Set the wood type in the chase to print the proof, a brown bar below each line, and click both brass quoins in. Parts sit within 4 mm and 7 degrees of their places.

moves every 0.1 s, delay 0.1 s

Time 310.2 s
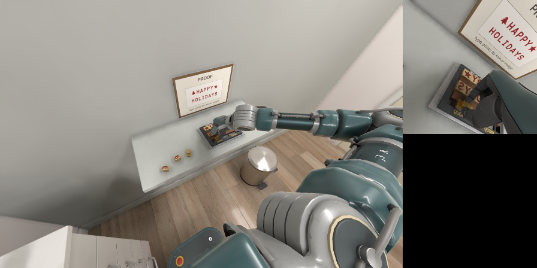C551 R522625347500600500457500590000t515536624i516557625m507545563r490542556l478542551e608558295

R498501501
hold
R499501499
R500501498
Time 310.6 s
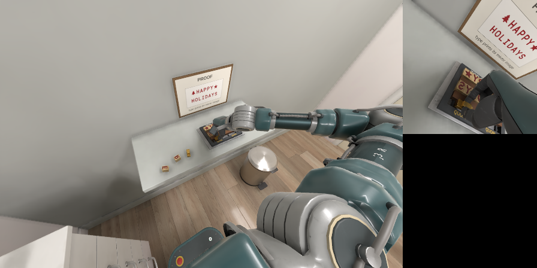C551 R521626347500600500456500590000t515536624i516557625m507545563r490542556l478542551e608557295

R500501498
R500502498
R499502498
hold
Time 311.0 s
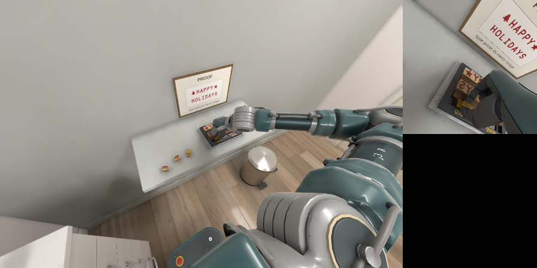C551 R521627347500600500456500590000t515536624i516557625m507545563r490542556l478542551e607557295

hold
hold
Rt501506498i501494498
Rt500499500i500499500
Ri500501500
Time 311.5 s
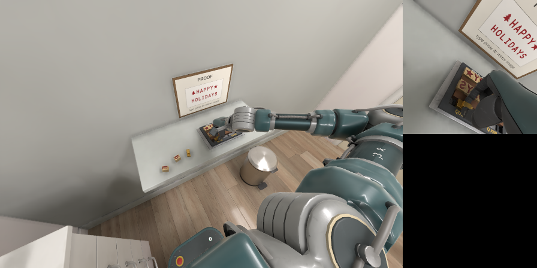C551 R521627347500600500456500590002t515534624i516557625m507545563r490542556l478542551e607557296

R500501499t500499500i500502500
Rt500499500i499503500
Rt500498500i499504500
Rt500497499i499506500
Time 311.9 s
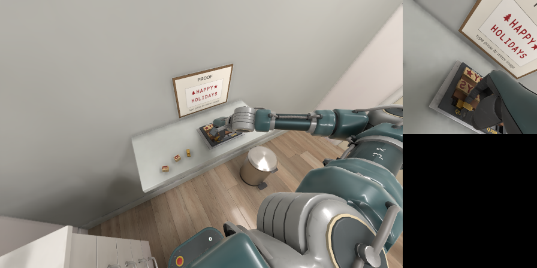C551 R521627347500600500456500590004t515532624i516558625m507545563r490542556l478542551e607557296

R500500499
Rt501500500i499506501
hold
R499499499i500504501
R499497499i500504501
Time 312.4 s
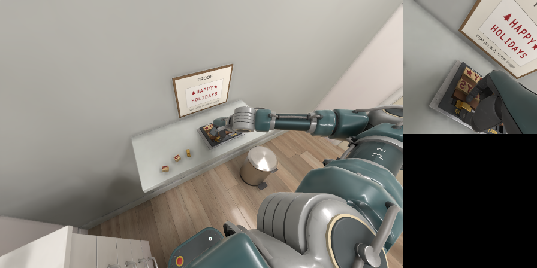C551 R521627347500600500456500590008t515531624i515562625m507545563r490542556l478542551e608557295

R499494499
R499491499m500500501r500500501l500500501
R500492499500499500500i500499500
R500496499500498500500m500499505r500500503l500500502
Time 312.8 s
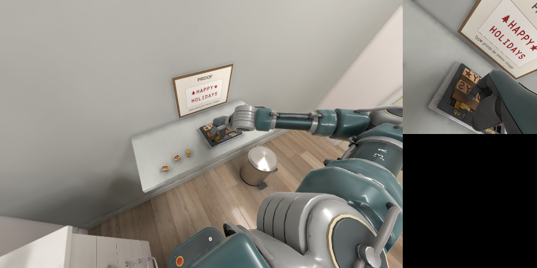C551 R521624347500600500456500590009t516531624i516565626m507545563r490542557l478542552e608558295

R501499499500497500500t500499500m500499507r500499504l501498505
Rm500500505r500499503l501499503
Rm500500502r500498504l500499502
Rm500500502r500498504l500500502
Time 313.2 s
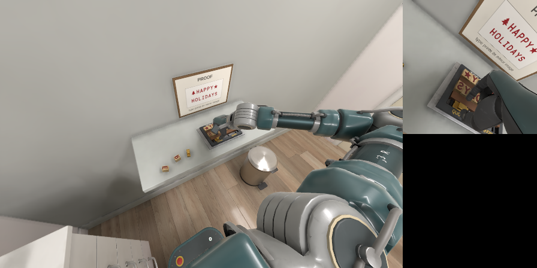C551 R522624347500600500453500588009t515530624i516564626m507544569r490541561l478540556e608558294

hold
Rt499504500i500494500m499500505r500500503l501499503
Rr500501502
Rt500504500i501494499
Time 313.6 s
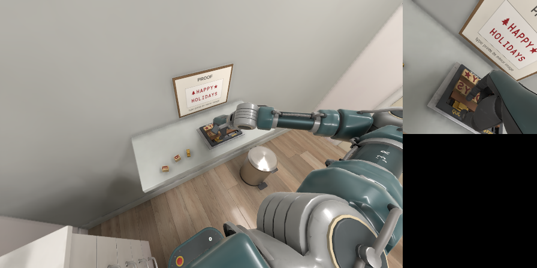C551 R522624347500600500453500588005t515532624i516561626m506544573r490540565l478539559e608558294

Rt500504500i500494500
Ri500495500
Rt500504500i500495500
Rt500504500i501495499
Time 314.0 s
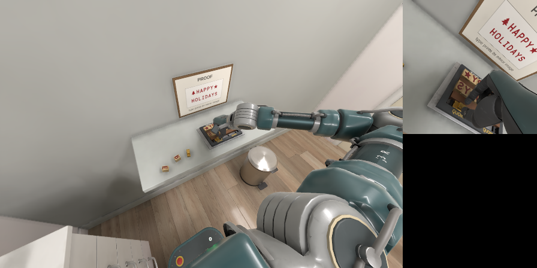C551 R522624347500600500453500589000t515536624i516554626m506544575r490540566l479539559e608558294

Rt500504500
R499501499t500504500
R499502499t500502500i500499500
R499504498t501504499i501495499m501500498r500500499l500500499
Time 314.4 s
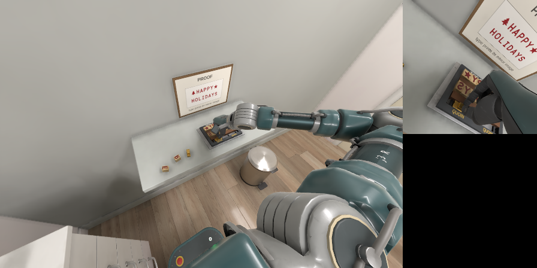C551 R522624347500600500453500588000t515540625i517552626m506544575r490540566l479539559e608558294

R499505498501500499500t501505498i501494498m501500497r500500497l500500498
R499505499i501494498m500500497l501500497
R500507498500500500500t501509497i501491497m500500497r500500497
R500509498t501512496i502488495m500500497r500500497l501501498
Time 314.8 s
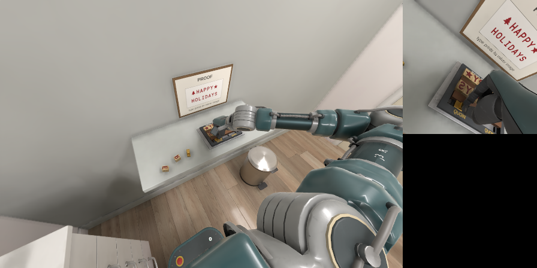C551 R521626347500600501453499588000t515540624i517551625m506544571r490540563l479539557e608558295

R501511499m500500497r500500497l501501498
R501513499m500500497r500500497l500500498
R501515499m500500497r500501497l500500498
R500517499m500500497l500500498
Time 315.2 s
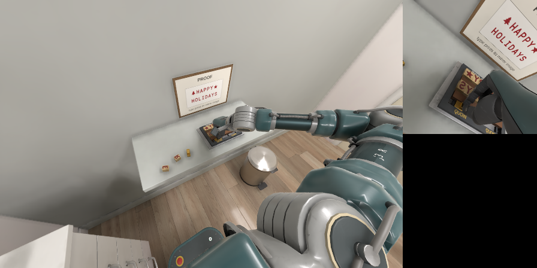C550 R521626348499600501453498588000t515541624i517551625m506544568r490540560l479540554e608558296

R500519500
R499501502500500500500m500500497r500501498l500501498
R500501501499500499500
Rm500501498
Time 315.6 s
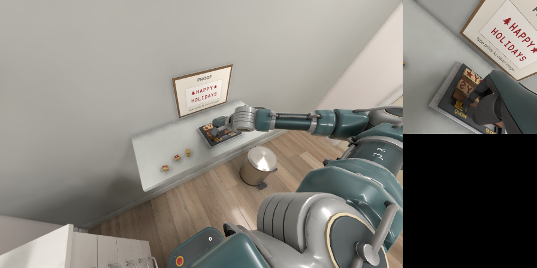C550 R521626348499600501453499588000t515540624i517550625m506544564r490541557l478540552e608558296

Rr500501499l500501499
hold
R499502499r499501499
R499502498
R500500498499500500500
R500497498t502512496r500501500
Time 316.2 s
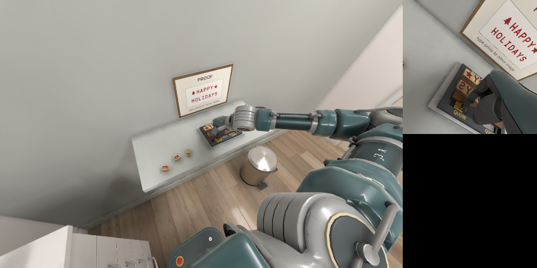C551 R521626347500600501453499588000t514540624i517550625m506545563r490542556l478542551e608558295

R500494498
R499491498
R499493499
hold
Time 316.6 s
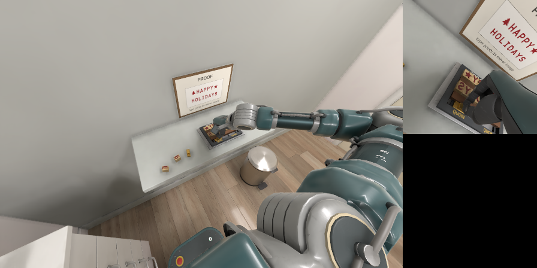C551 R521623347500600500453500588000t514541624i517550625m506545563r490543556l478542551e608558294

R500499499
hold
R499499498500499500500
R492497495500493500500t501507498i500494498m500500502r500499501l500499501
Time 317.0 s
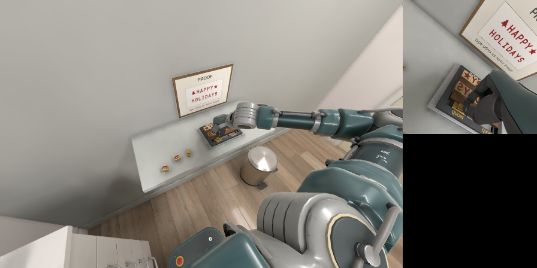C551 R521623347500600500453500588000t514541624i517550625m506545563r490543556l478542551e608558294

R483495491500484500500t501497499i499505500m500499507r500498505l500499503
R471494484500471499500t500489500i498513500m500500508r500499506l501497506
R461495478500459499500t501489500i499513500m500500506r500499504l501499505
R455497475500454500500t500492501r500500502
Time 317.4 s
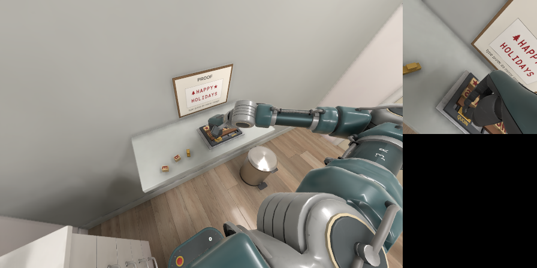C551 R513621342501600500428501570002t515535624i516558625m506544570r490542561l478539555e605556299

R454499475500453501500m500500502r500500502l500500502
R456501476499454500500m500500502r500500502
R458503477499456500500r500500502l500500502
R467506481500466501500m500499501r500500502l501500502
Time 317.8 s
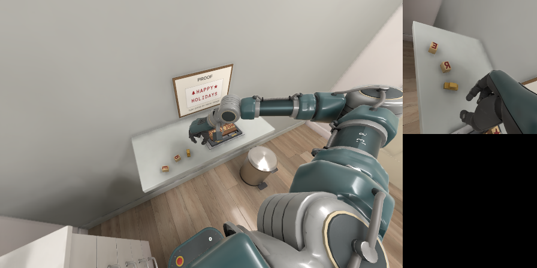C551 R494621332501600500400501510010t515529625i516565625m506544573r490541564l478539558e592551313

R478509487500478501500m500499501
R490507492500489501500r500499501
Rt500501500r500499501
hold
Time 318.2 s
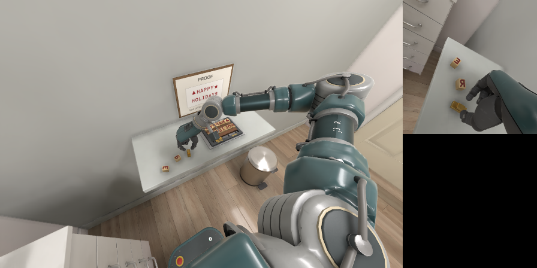C551 R487624328500600500402500481010t515529625i516565625m506544574r490541566l479539560e586551318

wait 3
R500500499
hold
R500500499
R500500499
hold
hold
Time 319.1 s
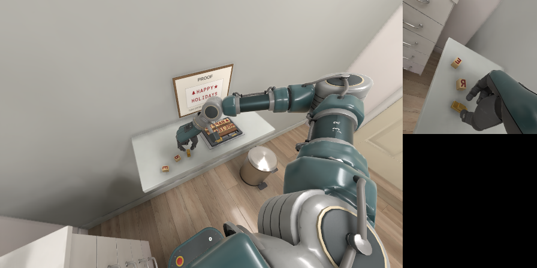C551 R487624328500600500402500482009t515530625i516565625m506544574r490540566l479539560e586551318

R499505499500500499500
R499510499
R499512499e495502503
R500511499e497499502
R499506499e499500501
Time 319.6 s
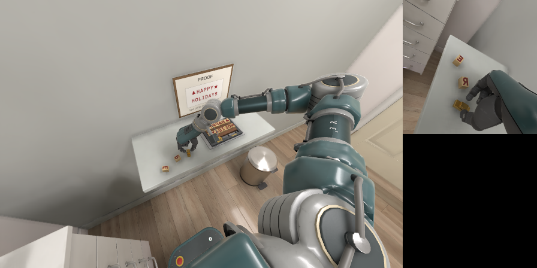C551 R487629328501600500402501482009t515530625i516565625m506544574r490540566l479539560e584552319

R499502498
hold
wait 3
R500500499t500505500i500497500
R500501499500499501500
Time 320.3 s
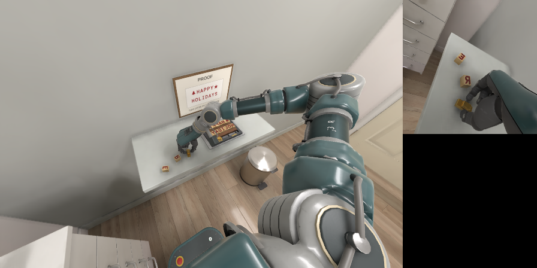C551 R487630328501600500402501482009t515530625i516565625m506544574r490540566l479539560e584552319

R499501499t500505500i500496500
R499500499500500500500t500505500i500496500
Rt500505500i500496500
Rt500501500i500499500
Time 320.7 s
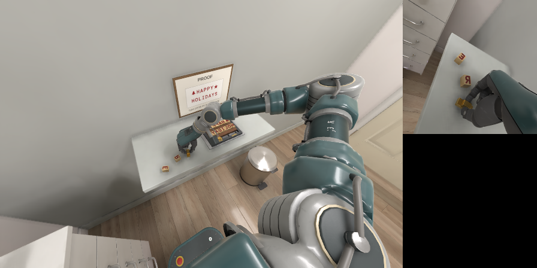C551 R487630328500600500402500481001t515536625i516561626m506544574r490540566l479539560e584552319

R500496498t501505498i501496498r500500499l500500499
R500492498t501509497i502491497m500500497r500500497l500500498
R499487499t501512496i502488496l501500497
R501484499500501500500t501511496m500500497r500500497
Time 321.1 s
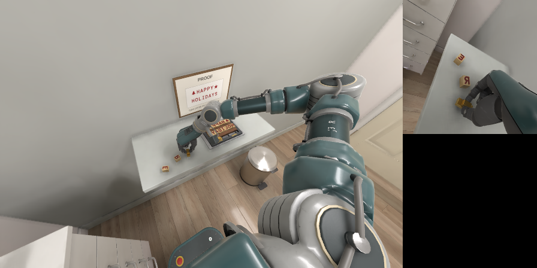C551 R487628328500600500402500481000t515537624i516559625m507544572r490540564l479539558e585552319

R508480503500506500500m500500497r500500497l501501497
R519479508500513500500m500500497r500500497
R534484516500523500500m500500497r500500497l500500498
R548491523500532500500m500500497r500501497l500500498
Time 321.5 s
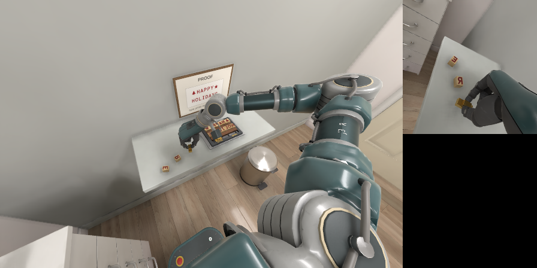C551 R492620331500600500400500494000t515538624i516559625m507544569r490540561l479540555e595552311

R555495526500537500500
R556497528500539500500m500500497r500501498l500501498
R556499528500539499500
R556501528500539499500m500500497r500501498l500501498
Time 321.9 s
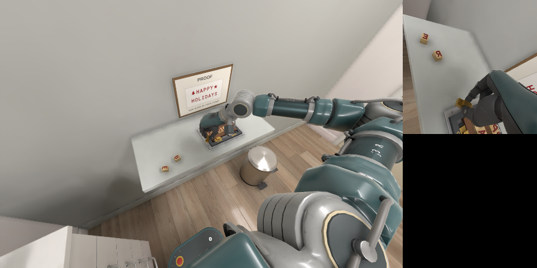C551 R515618343499600499412500547000t515538624i516559625m507544565r490541558l479540553e609558292

R553503527501537499500e516512468
R548506524501533499500e511511476
R535511517500523499500m500501499r499501499l500501500e506507486
R521514510500514499500
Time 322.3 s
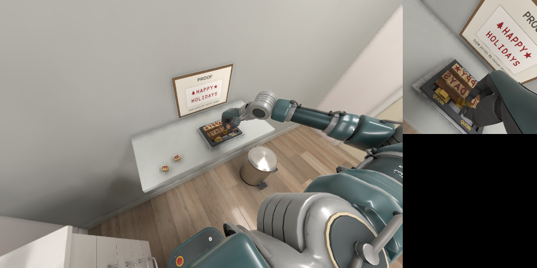C551 R536620355499600500445500584000t515538624i516559625m507544563r490542556l478541551e614562282

R509509505501507499500
hold
R499500499
hold
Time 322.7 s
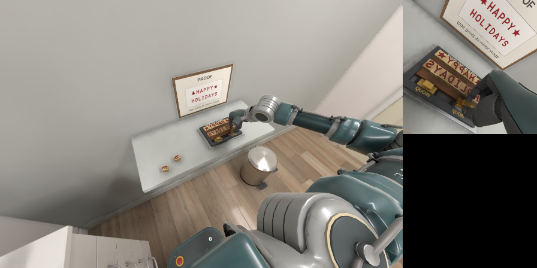C551 R540624357500600500453500588000t515538624i516559625m507545562r490543556l478542551e614562282

R499500498500500500500
R499500498501503500500
R500500497502505500500
R500502497501504500500
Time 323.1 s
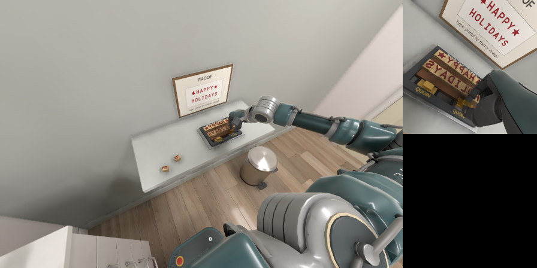C551 R540624356500600501456499590000t515538624i516559625m507545562r490543556l478542551e614562282

R500504498
R499505499
R499505499
R499504499
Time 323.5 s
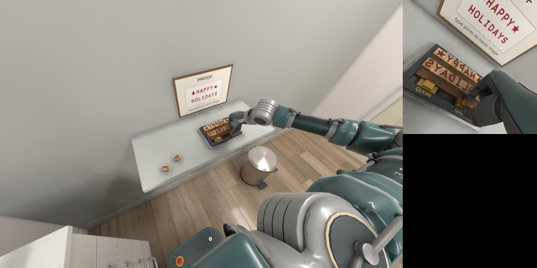C551 R540626356500600501458499591000t515538624i516559625m507545562r490543556l478542551e614562282

R500503499
hold
hold
R500499499
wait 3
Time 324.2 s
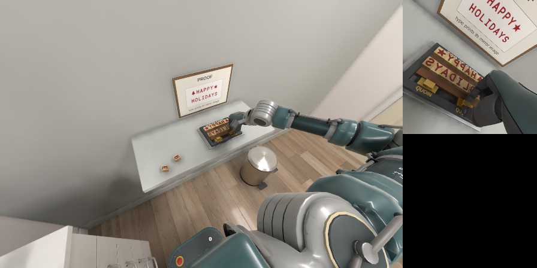C551 R540627356500600501458499591000t515538624i516559625m507545562r490543556l478542551e614562282

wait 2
Rt501506498i500495498
Rt500501500i500499500
Rt500499500i500501500
Rt500498500i500501500
Rt500498500i500502500
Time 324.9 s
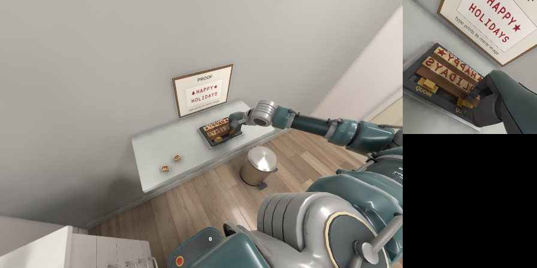C551 R540627356500600501458499591002t515536624i516560625m507545562r490543556l478542551e614562282

Rt500498500i500503500
Rt500498500i500504500
Rt500498500i500502500m500500501r500500501
Rt500497500i499500500m500499505r500497503l500500503
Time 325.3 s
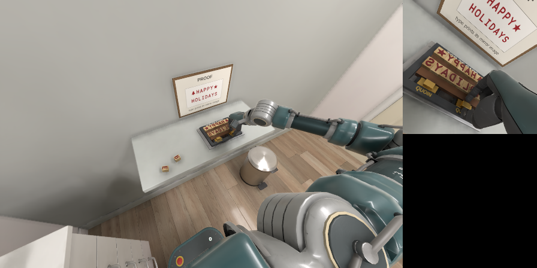C551 R540627356500600501458499591006t515533624i516564625m507545562r490543556l478542551e614562282

Rm500498507r500498506l501498505
Rt500498500m500499508r500499504l501496504
R500497498r500500503l501498503
R500494498r500500502l500499502
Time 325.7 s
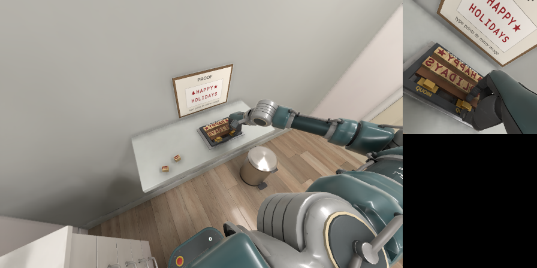C551 R540627356500600501458499591008t514531624i515564625m507543571r490540561l478539556e614562282

R499491498m499500502r500500502
R498492500500499500500r500500502l500500502
R498496502500496500500m500500502r500500502l501500502
R499499502499496500500r500500502
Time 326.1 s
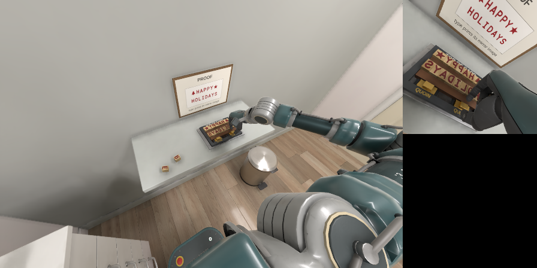C551 R540624356500600501457499590008t514531624i515564625m506543573r490540564l478539558e614562282

Rr500500502
R500499499500499500500
hold
R499500499
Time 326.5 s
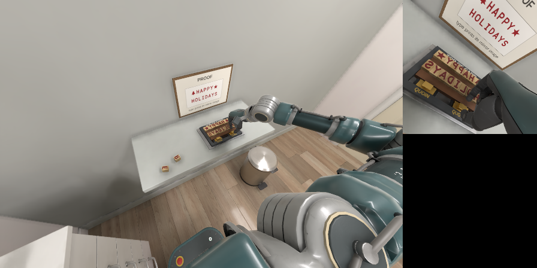C551 R540624357500600500454500589008t514531624i515563625m507543574r490540566l479539559e614562282

R499500499t501505500i501495500
hold
Rt500505500i500495500
Rt500505500i500495500
